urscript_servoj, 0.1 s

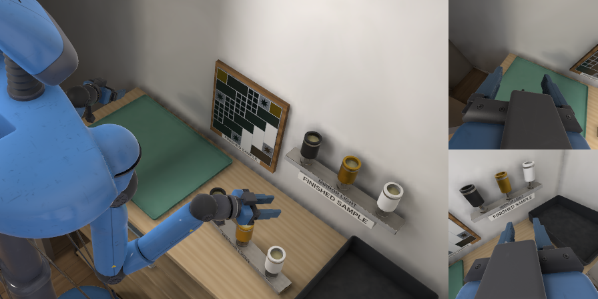R joints 29 -11 142 0 -60 0, 467 -427 359, 83 -45 -32, -48 -88 0, 42. L joints 9 -12 144 -12 -74 4, 478 323 327, 80 33 -49, 33 -94 -9, 85. Torso joints 807. Base. Camera -364 -881 1573, 54 42 -73, 68 -73 8
servoj([0.5008, -0.1931, 2.4863, 0.0026, -1.0446, 0.0004]) # right
rq_move(142) # right
servoj([0.1520, -0.2011, 2.5220, -0.2168, -1.2848, 0.0767]) # left
rq_move(26) # left
set_torso([0.807])
set_base([0.000, 0.000, 0.0000])

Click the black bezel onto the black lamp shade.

servoj([0.4999, -0.1929, 2.4858, 0.0012, -1.0442, 0.0016]) # right
servoj([0.3259, -0.2113, 2.5172, -0.1167, -1.1590, 0.0393]) # left
set_base([0.000, 0.000, -0.0003])
